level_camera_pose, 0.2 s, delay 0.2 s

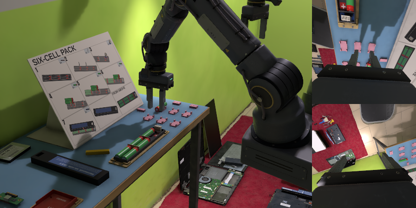R 357 392 1630, 0 100 0, -70 0 -72, 110. L -1 583 1440, 0 100 0, -88 0 48, 34. Base. Camera 637, 0 37 93, 100 0 0
R589598657500600500430500428110 L500646610500600500412500548034 B500500500

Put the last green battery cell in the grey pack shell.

L503646629500600500412500548034
